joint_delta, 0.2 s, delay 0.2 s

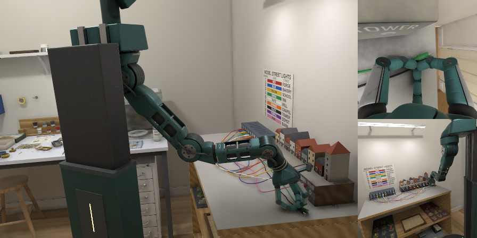R joints 75 34 64 18 -68 96, 212 -576 5, -27 -44 -86, -96 10 25, 3, tips 0 -10 136, 7 4 133, -10 6 136. Torso joints 666. Base. Camera -766 -665 572, 85 47 -24, 47 -88 -7

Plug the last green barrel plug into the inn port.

R500478555487472529497t500507496i495497497m509495494
